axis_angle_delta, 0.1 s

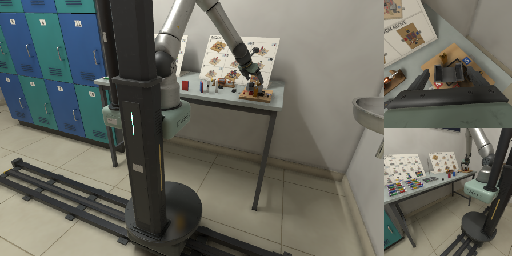R 538 -321 852, 54 -37 -75, -57 -82 0, 94. Base. Camera -733 -447 1141, 83 33 -44, 38 -92 2

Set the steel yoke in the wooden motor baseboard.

position: 0.1 -0.1 -0.3
base: 0.0 0.0 0.0
